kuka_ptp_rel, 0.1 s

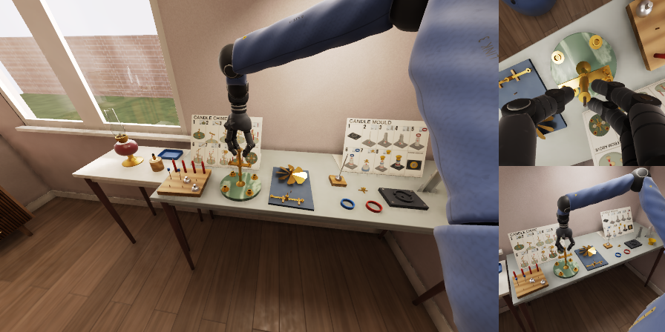R joints 129 18 -123 96 -67 34 118, 789 -56 1007, -1 -1 -100, 70 72 -1, 21, tips 0 -22 177, 15 23 178, -15 19 178. Torso joints 541. Base. Head -7 34. Camera 144 -15 1375, 82 -10 -57, -12 -99 0

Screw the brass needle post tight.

PTP_REL {A1 0.65, A2 -0.60, A3 -1.10, A4 -0.13, A5 1.22, A6 0.62, A7 -10.40}
GRIP(20.9)
